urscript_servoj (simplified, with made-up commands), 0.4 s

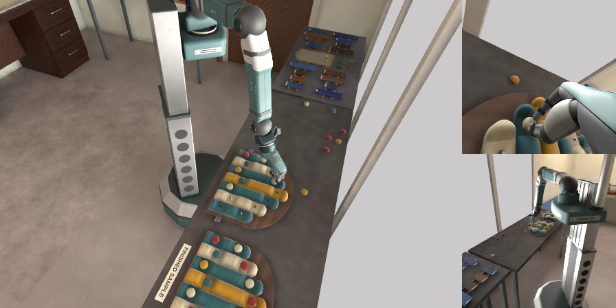R joints 76 75 92 -24 0, 214 -548 56, 0 0 -100, 25 -97 0, 1, tips 15 35 124, 16 58 124, 7 44 72. Torso joints 864. Base. Camera -189 -1177 997, 21 64 -74, 96 -29 2
servoj([1.3239, 1.3062, 1.6020, -0.4119, -0.0055])
rq_move(252)
set_thumb([0.015, 0.035, 0.124])
set_index([0.016, 0.058, 0.124])
set_middle([0.007, 0.044, 0.072])
set_torso([0.864])
set_base([0.000, 0.000, 0.0000])

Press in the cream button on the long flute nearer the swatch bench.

servoj([1.3242, 1.3567, 1.5518, -0.4095, -0.0059])
rq_move(255)
set_thumb([0.016, 0.043, 0.122])
set_index([0.017, 0.050, 0.122])
set_middle([0.007, 0.044, 0.068])
